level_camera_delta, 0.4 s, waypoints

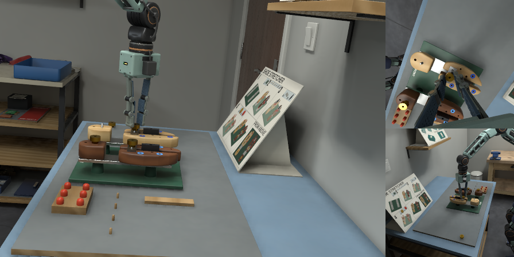R -127 299 1208, 0 100 0, 70 0 71, 24. Base. Camera 1229, 3 25 97, 99 -10 0

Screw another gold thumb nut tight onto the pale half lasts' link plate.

R500500499499612500488 B500500500
